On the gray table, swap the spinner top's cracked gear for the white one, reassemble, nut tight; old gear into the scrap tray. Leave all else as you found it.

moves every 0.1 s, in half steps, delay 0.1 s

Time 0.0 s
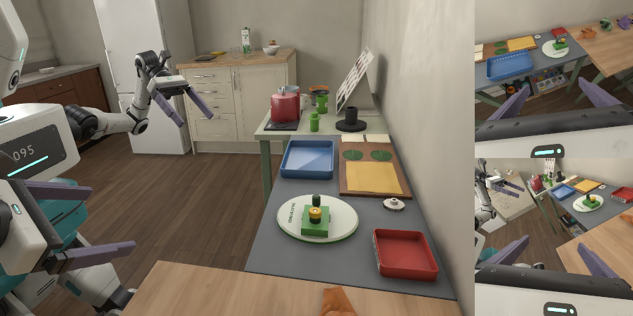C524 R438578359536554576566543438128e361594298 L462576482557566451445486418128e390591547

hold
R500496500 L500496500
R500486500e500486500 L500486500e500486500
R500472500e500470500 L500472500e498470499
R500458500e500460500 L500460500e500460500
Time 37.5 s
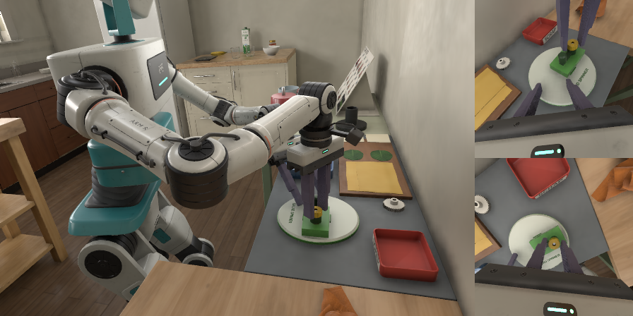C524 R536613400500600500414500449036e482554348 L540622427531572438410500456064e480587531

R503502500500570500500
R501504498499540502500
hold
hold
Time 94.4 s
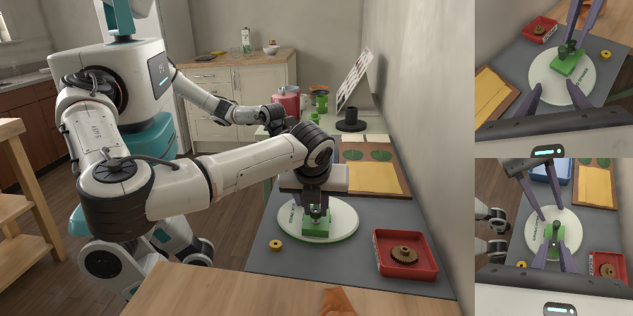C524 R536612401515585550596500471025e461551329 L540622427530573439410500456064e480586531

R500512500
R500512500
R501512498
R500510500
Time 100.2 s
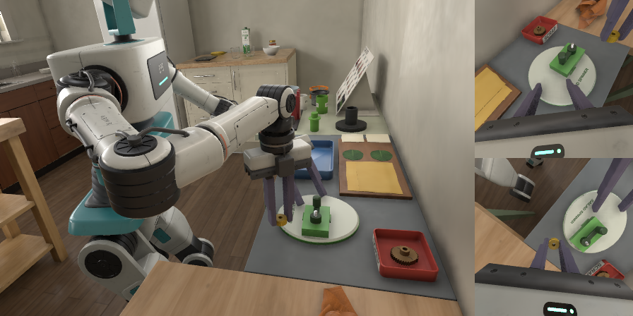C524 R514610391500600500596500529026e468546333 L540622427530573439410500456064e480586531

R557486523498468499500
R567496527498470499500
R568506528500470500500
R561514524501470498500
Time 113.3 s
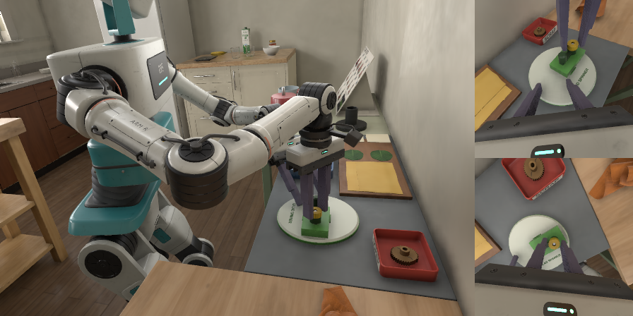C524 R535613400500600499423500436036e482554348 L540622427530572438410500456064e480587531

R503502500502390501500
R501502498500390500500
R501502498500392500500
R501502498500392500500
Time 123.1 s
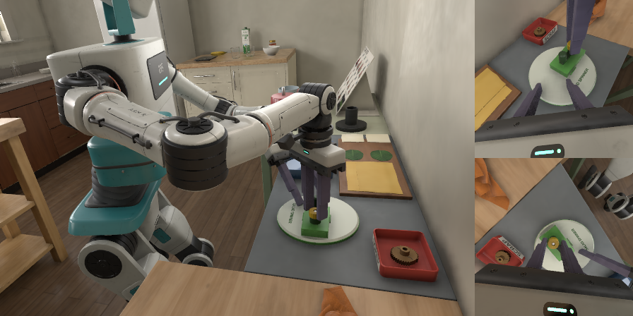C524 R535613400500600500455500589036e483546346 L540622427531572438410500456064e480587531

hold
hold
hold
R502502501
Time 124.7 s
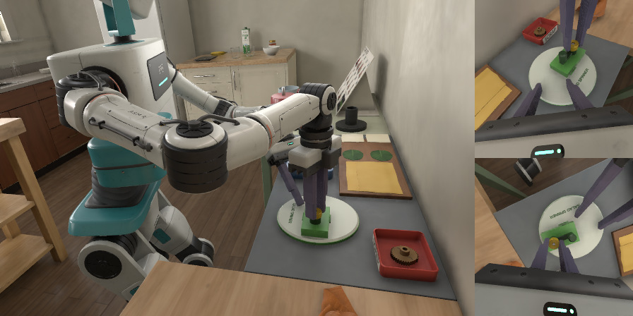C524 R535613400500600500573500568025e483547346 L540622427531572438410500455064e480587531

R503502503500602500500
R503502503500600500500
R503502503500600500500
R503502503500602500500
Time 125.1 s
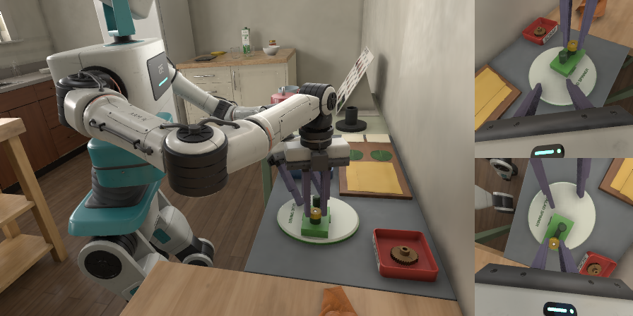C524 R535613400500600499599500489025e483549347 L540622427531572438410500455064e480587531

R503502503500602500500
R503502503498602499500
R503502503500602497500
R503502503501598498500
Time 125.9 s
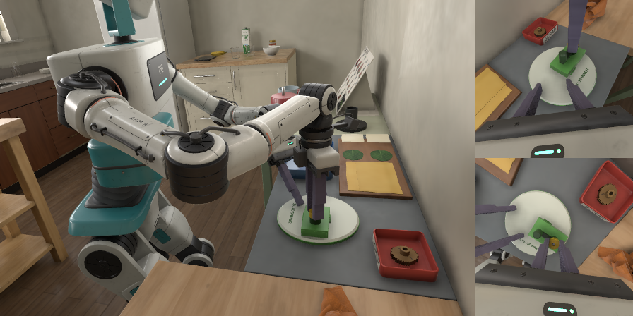C524 R535613400499600499511499401025e483552347 L540622427531572438410500455064e480587531

R503502503501556498500
R503502503501558498500
R503502503500558500500
R502502501500558500500
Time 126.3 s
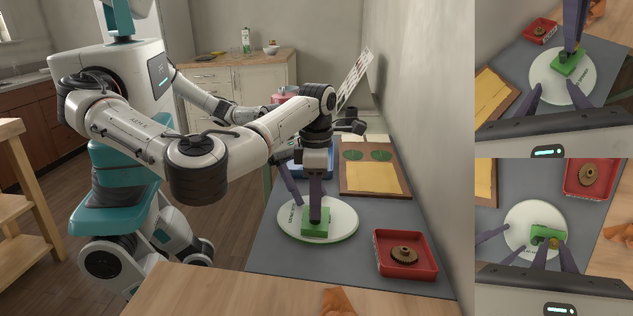C524 R535613400500600499472499404026e482553347 L540622427530572438410500456064e480587531

R503502503500558500500
R503502503501558498500
R503502503501556498500
R503502503500552500500e500496500
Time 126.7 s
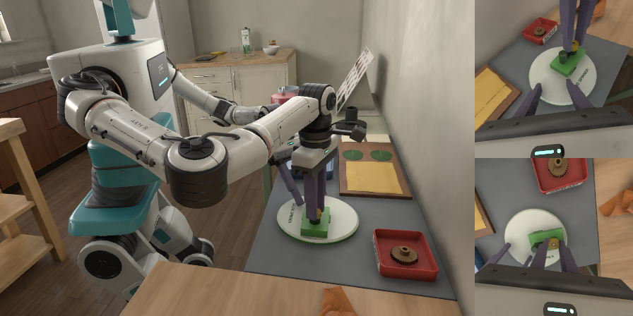C524 R535613400500600499435499424027e482554348 L540622427530572438410500456064e480587531

R503502503500532500500
hold
hold
R504502501503520500500
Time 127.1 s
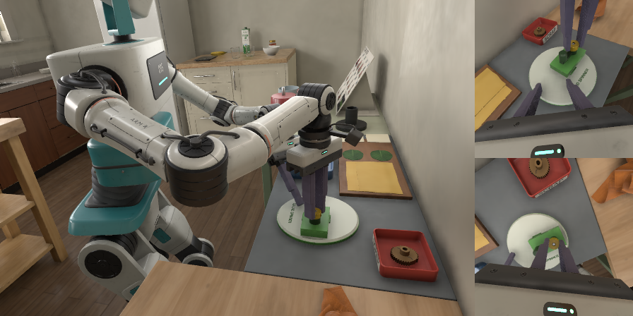C524 R535613400500600499422499438025e482553348 L540622427530572438410500456064e480587531

R504502501501540498500
R506502500500548500500
R504502501500548500500
R504502501500532500500
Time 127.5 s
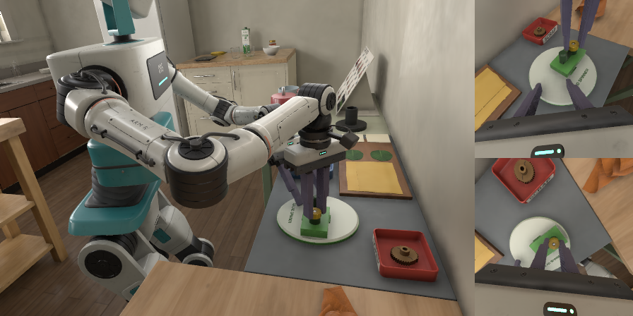C524 R535613400499600499409499459026e482554348 L540622427531572438410500456064e480587531

hold
hold
R506502500501524498500
R506502500501542498500
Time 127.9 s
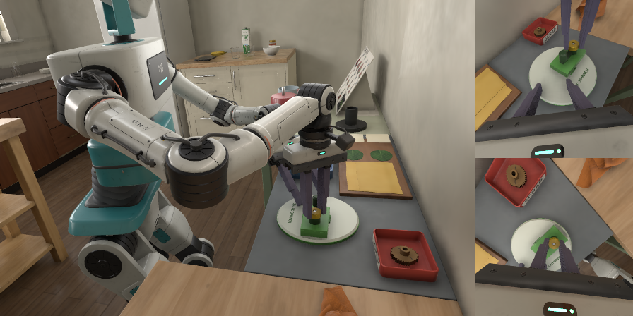C524 R535613400499600499405499469027e482554348 L540622427531572438410500456064e480587531

R506502500500548500500
R506502500500550500500
R506502500500548500500
R506502500500544500500
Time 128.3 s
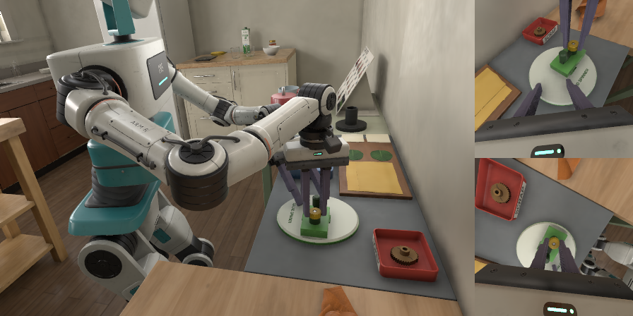C524 R535613400499600499400499504026e482555348 L540622427531572438410500456064e480587531

R504502498500528497500
hold
R504502498500504500500
hold
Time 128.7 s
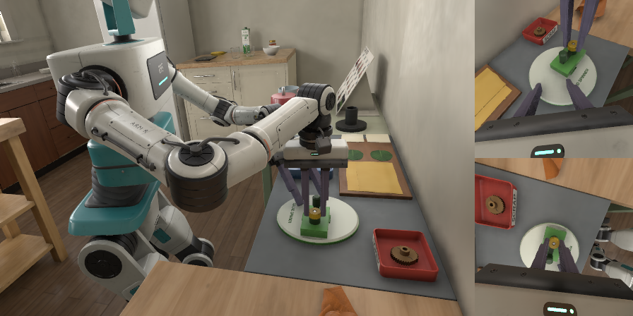C524 R535613400500600500402500519025e482556348 L540622427530572438410500456064e480587531

hold
R504502498500504500511
hold
hold
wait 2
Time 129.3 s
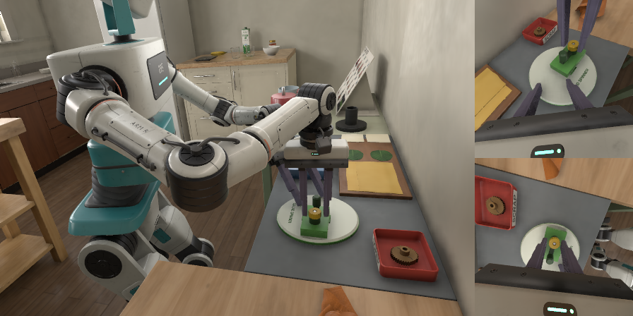C524 R535613400500600500402500520036e482556348 L540622427530572438410500456064e480587531

R501494498
R501484498 L499528504
R501470498 L498518506
R500458500500500497524 L498506506
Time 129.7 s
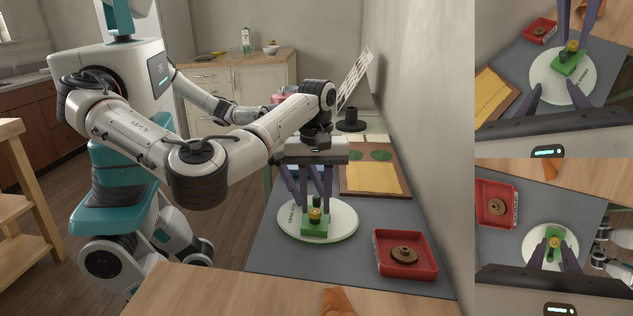C524 R535611400500600500402500521036e482555348 L540622427530572438410500456064e480587531

R497442500501500487500 L498482506
R492430501501500474500 L496458507
R472432499502500467500 L495442512
R453442499501500466500 L489446525
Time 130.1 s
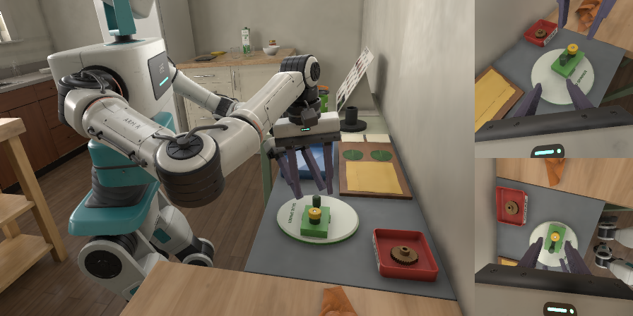C524 R534597400514599500403514521060e480551344 L539616428530574440410500456064e482585532

R440456498501500469500 L479446542
R435466499501500472500 L471446557
R448480499502500480500 L470452561
R467490498501500490500 L471460557
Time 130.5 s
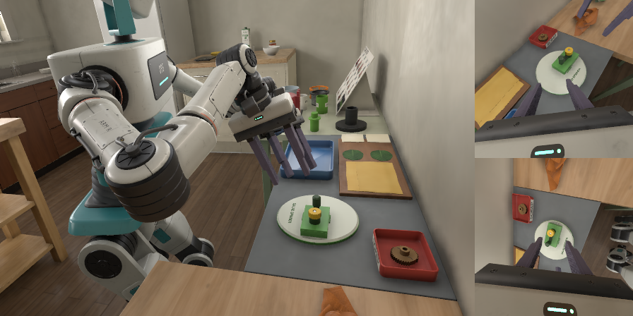C524 R522588400536593500409535521060e469548334 L535605437530574440410500455064e482581540

R486498498500500497500 L480474541
L487484523
L494492510
hold
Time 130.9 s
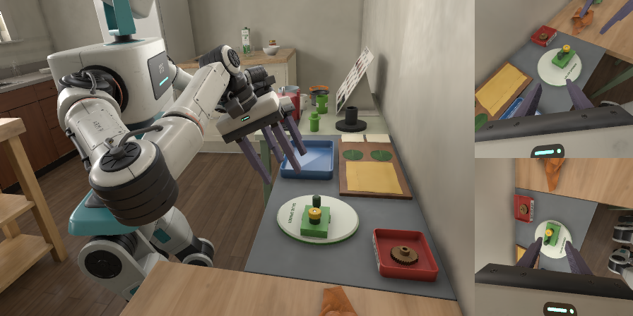C524 R518587399541591501411540521060e466547331 L530598446530574440410500456064e480579548

hold
hold
hold
hold
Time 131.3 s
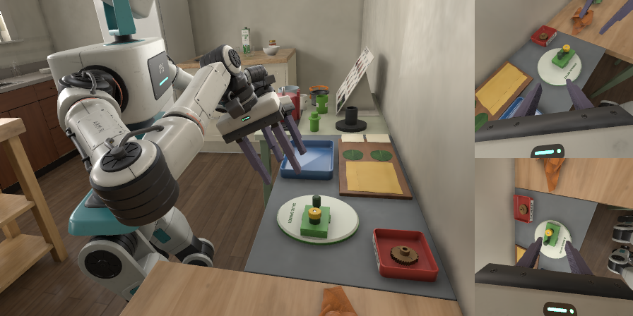C524 R518587399540592501410539521060e466547332 L530598447530574440410500456064e480579549

hold
hold
hold
hold
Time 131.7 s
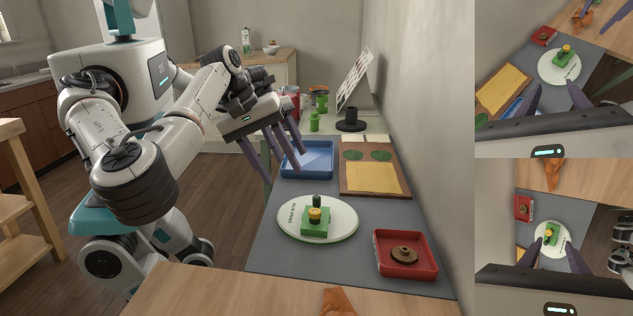C524 R518587399540592501410539521060e466547332 L530598447530574440410500456064e480579549

done
